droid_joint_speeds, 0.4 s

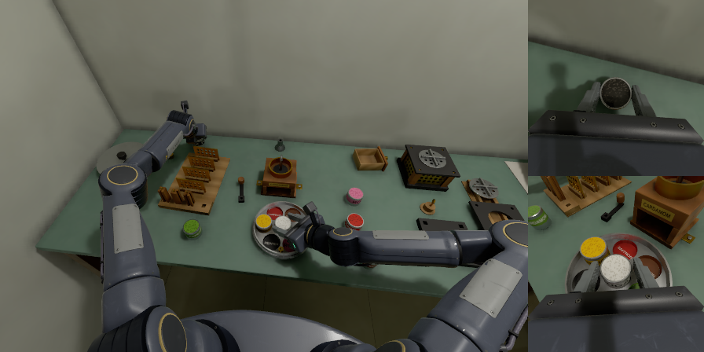R joints 43 73 54 131 23 -37 72, 436 -4 52, 53 62 -57, 76 -65 0, 57. L joints 28 78 55 34 95 -45 17, 799 383 48, 60 10 -79, 17 -99 0, 51. Torso joints 509. Base. Head 7 49. Camera 52 10 719, 64 8 -76, 12 -99 0

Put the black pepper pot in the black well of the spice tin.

[0.24, -0.32, 0.16, 0.02, 0.23, -0.05, 0.16, 0.35, 0.14, -0.45, -0.03, 0.72, -0.05, -0.13, 0.42, 0.59, -0.001, 0.000, 0.000, 0.000, 0.00, 0.00]
